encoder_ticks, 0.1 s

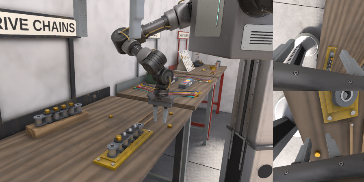R joints 69 10 -126 128 -70 -40 150, 250 -142 67, 0 0 -100, 84 -55 0, 35. L joints 140 43 -136 109 -72 30 -164, 481 380 448, -1 0 -100, 77 -64 0, 110. Torso joints 931. Base. Camera 470 760 440, -11 -96 -25, -99 11 3
2838,2162,615,3499,1252,1594,3757,35,3639,2543,497,3284,1234,2388,177,110,931,0,0,2048

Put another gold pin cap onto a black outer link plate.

2787,2192,568,3536,1245,1505,3777,35,3639,2543,497,3284,1234,2387,177,110,931,0,0,2048
